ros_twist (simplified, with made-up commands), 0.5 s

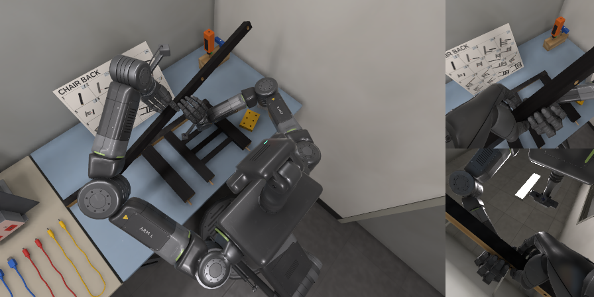R 475 -44 335, 50 30 81, -86 18 47, 24, tips 16 26 124, 21 63 125, 5 65 125, -12 64 120, -28 62 109. L 480 -20 334, -50 -29 -82, -87 15 47, 25, tips 15 -25 124, 17 -65 125, 3 -65 124, -13 -64 122, -28 -63 109. Base. Camera 86 202 930, 25 -35 -90, -71 -70 7

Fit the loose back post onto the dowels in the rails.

right_twist: {linear: {x: 0.000, y: 0.000, z: -0.001}, angular: {x: 0.00, y: 0.00, z: 0.00}}
right_gripper: {position: 0.031}
right_thumb: {thumb_x: 0.003, thumb_y: -0.073, thumb_z: 0.026}
right_index: {index_x: 0.000, index_y: 0.034, index_z: 0.008}
right_middle: {middle_x: 0.000, middle_y: 0.026, middle_z: 0.007}
right_ring: {ring_x: -0.001, ring_y: 0.019, ring_z: 0.005}
right_little: {little_x: -0.001, little_y: 0.012, little_z: 0.001}
left_twist: {linear: {x: 0.000, y: 0.000, z: 0.000}, angular: {x: 0.00, y: 0.00, z: 0.00}}
left_gripper: {position: 0.010}
left_thumb: {thumb_x: 0.000, thumb_y: 0.000, thumb_z: 0.000}
left_index: {index_x: 0.000, index_y: 0.000, index_z: 0.000}
left_middle: {middle_x: 0.000, middle_y: 0.000, middle_z: 0.000}
left_ring: {ring_x: 0.000, ring_y: 0.000, ring_z: 0.000}
left_little: {little_x: 0.000, little_y: 0.000, little_z: 0.000}
cmd_vel: {linear: {x: 0.000, y: 0.000}, angular: {z: 0.000}}
